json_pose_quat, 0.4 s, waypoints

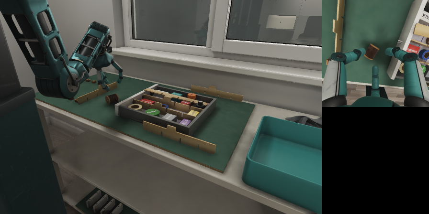R 492 -26 108, 23 -19 -96, -61 -79 1, 56, tips 0 -36 153, 31 18 153, -32 18 153. Base. Camera -342 -352 407, 89 10 -43, 12 -99 1
{"arm": {"position": [0.492, -0.026, 0.108], "rotation": [0.053, 0.936, -0.318, 0.140], "gripper": 0.056, "thumb": [0.000, -0.036, 0.153], "index": [0.031, 0.018, 0.153], "middle": [-0.032, 0.018, 0.153]}, "base": [0.000, 0.000, 0.000]}

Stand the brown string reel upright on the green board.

{"arm": {"position": [0.491, -0.024, 0.107], "rotation": [0.228, 0.892, -0.165, 0.353]}}
